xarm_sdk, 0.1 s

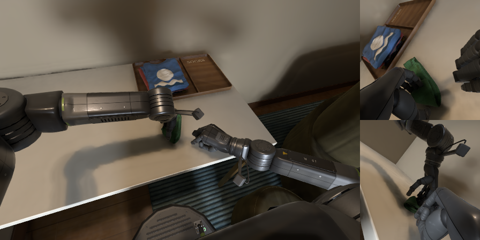R 352 -145 818, 45 41 -79, 58 54 61, 0, tips 21 44 81, 18 48 125, 6 44 74, -10 40 66, -22 39 60. L 423 -72 818, -20 10 -98, -88 43 22, 50, tips 15 -15 124, 21 -79 125, 5 -81 126, -13 -80 122, -28 -82 109. Base. Head -17 49. Camera 108 14 1326, 56 -22 -80, -30 -95 5
right.set_servo_cartesian([352.3, -145.5, 817.8, 142.6, 0.0, 132.9])
right.set_gripper_position(0)
right.move_thumb(21.2, 44.4, 80.6)
right.move_index(17.6, 47.9, 124.6)
right.move_middle(5.8, 43.5, 74.2)
right.move_ring(-9.8, 39.9, 66.4)
right.move_little(-22.2, 38.6, 59.9)
left.set_servo_cartesian([422.6, -71.8, 818.0, 167.3, 0.1, -116.1])
left.set_gripper_position(445)
left.move_thumb(14.9, -14.8, 124.2)
left.move_index(21.3, -79.0, 125.0)
left.move_middle(4.6, -81.1, 125.5)
left.move_ring(-12.9, -79.9, 122.0)
left.move_little(-28.0, -82.0, 109.1)
base.move(0.0, 0.0, 0.0)
head.move(-17.3, 48.7)

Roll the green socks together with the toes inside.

right.set_servo_cartesian([352.1, -145.1, 816.9, 142.5, -0.1, 132.7])
right.move_thumb(21.4, 45.1, 81.4)
right.move_index(17.2, 48.5, 124.4)
right.move_ring(-9.8, 39.9, 66.3)
right.move_little(-22.6, 39.1, 59.9)
left.set_servo_cartesian([420.2, -70.2, 814.4, 173.4, 0.4, -116.1])
left.set_gripper_position(494)
left.move_thumb(14.9, -11.8, 124.2)
left.move_index(21.3, -80.9, 125.0)
left.move_middle(3.6, -85.1, 125.5)
left.move_ring(-12.9, -81.7, 122.0)
left.move_little(-28.0, -83.9, 109.1)
base.move(0.2, 0.0, 0.0)
